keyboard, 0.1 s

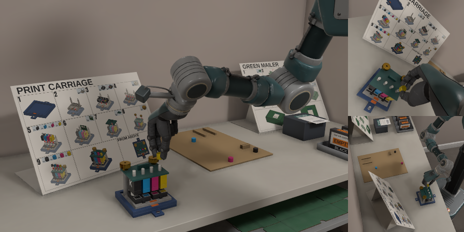R -28 315 824, 0 100 0, -50 0 87, 8, tips 15 35 124, 24 59 126, 6 57 125, -10 43 56, -22 42 51. Base. Camera 445, 0 26 97, 100 -1 0

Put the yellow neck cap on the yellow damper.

> f2 x8
